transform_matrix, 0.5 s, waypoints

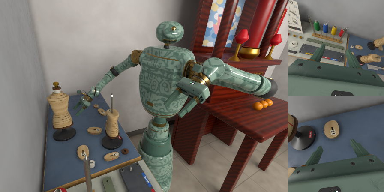R 489 -447 864, 69 -18 -70, -25 -97 0, 90. L 452 351 1238, 73 -21 -65, -26 -96 1, 67. Base. Camera 869 571 1485, -68 -60 -42, -69 72 8
right matrix: 0.675 -0.253 0.693 0.489 -0.177 -0.967 -0.181 -0.447 0.716 0.000 -0.698 0.864; gripper: 0.090
left matrix: 0.626 -0.264 0.734 0.452 -0.165 -0.965 -0.206 0.351 0.762 0.008 -0.647 1.238; gripper: 0.067
base: 0.000 0.000 0.000

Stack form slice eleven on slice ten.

right matrix: 0.675 -0.253 0.693 0.488 -0.177 -0.967 -0.182 -0.447 0.717 0.000 -0.697 0.864
left matrix: 0.625 -0.262 0.736 0.452 -0.164 -0.965 -0.205 0.351 0.763 0.007 -0.646 1.238
base: 0.051 0.004 -0.001
